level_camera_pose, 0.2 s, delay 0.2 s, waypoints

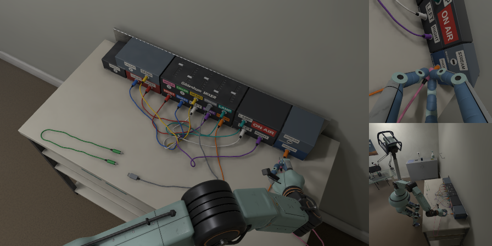R 336 972 421, 7 57 82, 89 -41 21, 5, tips 0 -12 147, 5 3 144, -10 9 146. Base. Camera 1046, 1 86 52, 100 -2 0
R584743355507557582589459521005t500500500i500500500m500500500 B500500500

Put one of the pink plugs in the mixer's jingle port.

R587743360531556576591459493000t500503498m503494497
